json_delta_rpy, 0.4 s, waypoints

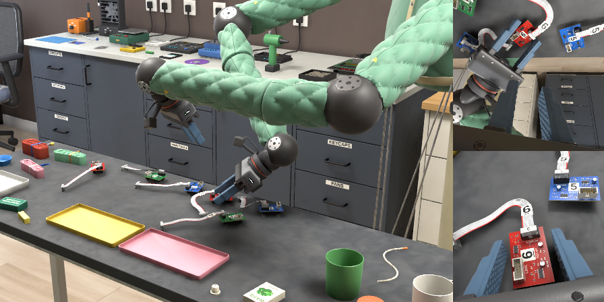R 702 131 820, 77 -15 -62, -18 -98 0, 52. L 762 141 988, -48 -22 -85, 43 -90 -1, 25. Camera 942 1724 1521, -15 -93 -34, -99 16 0

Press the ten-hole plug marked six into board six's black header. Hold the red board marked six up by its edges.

{"right": {"position": {"x": -43.0, "y": -4.0, "z": 58.1}, "rotation": {"roll": 0.0, "pitch": 0.1, "yaw": -0.4}, "grip": 0.65}, "left": {"position": {"x": 0.2, "y": -0.1, "z": -0.1}}}
